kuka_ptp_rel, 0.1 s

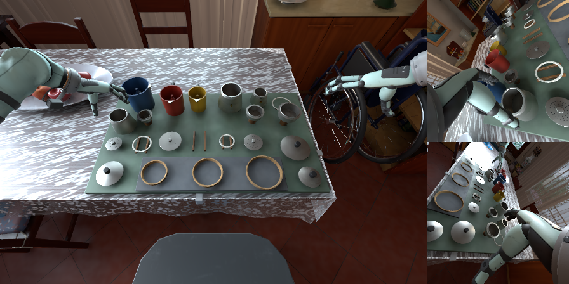R joints 35 90 -19 104 136 -77 -18, 465 -348 982, 0 0 -100, 50 86 0, 81, tips 13 -31 89, 18 110 89, 3 110 91. L joints 46 67 -31 85 117 -76 -17, 554 325 882, 0 0 -100, -57 82 0, 81, tips 13 12 103, 18 -87 105, 3 -88 105. Torso joints 212. Head 0 49. Camera 153 0 1319, 52 0 -85, 0 -100 0

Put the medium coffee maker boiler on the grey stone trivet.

L: PTP_REL {A1 -0.22, A2 -0.21, A3 -0.01, A4 -0.20, A5 -0.19, A6 0.23, A7 -0.34}
L: GRIP(74.0)
L: SET_thumb({thumb_x -0.1, thumb_y -9.3, thumb_z 1.3})
L: SET_index({index_x 0.0, index_y 5.5, index_z 1.1})
L: SET_middle({middle_x 0.0, middle_y 4.3, middle_z 0.2})
